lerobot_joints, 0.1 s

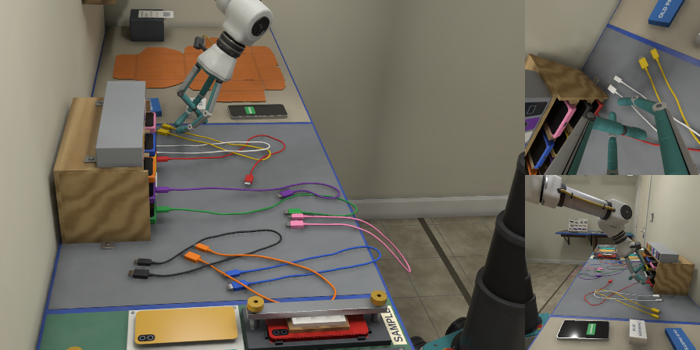R joints 39 68 -52 82 -125 48 36, 624 -514 932, 53 -16 -83, -80 24 -55, 46, tips 0 53 155, 16 9 199, -15 9 200. Torso joints 519. Base. Camera 1139 751 1596, -44 -74 -50, -87 48 5
{"j1.pos": 38.8, "j2.pos": 68.1, "j3.pos": -52.4, "j4.pos": 81.9, "j5.pos": -125.4, "j6.pos": 47.7, "j7.pos": 36.1, "grip.pos": 27, "thumb_x.pos": 0.0, "thumb_y.pos": 53.1, "thumb_z.pos": 154.5, "index_x.pos": 15.7, "index_y.pos": 8.8, "index_z.pos": 199.4, "middle_x.pos": -15.4, "middle_y.pos": 9.0, "middle_z.pos": 199.9, "t1.pos": 518.8, "forward.pos": 0.0, "left.pos": 0.0, "turn_left.pos": 0.0}

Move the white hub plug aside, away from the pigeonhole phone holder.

{"j1.pos": 37.9, "j2.pos": 67.2, "j3.pos": -52.5, "j4.pos": 75.8, "j5.pos": -122.2, "j6.pos": 42.3, "j7.pos": 29.6, "grip.pos": 26, "thumb_x.pos": 0.0, "thumb_y.pos": 53.5, "thumb_z.pos": 154.5, "index_x.pos": 15.4, "index_y.pos": 8.1, "index_z.pos": 199.8, "middle_x.pos": -15.5, "middle_y.pos": 8.5, "middle_z.pos": 199.9, "t1.pos": 518.7, "forward.pos": 0.0, "left.pos": 0.1, "turn_left.pos": 0.0}
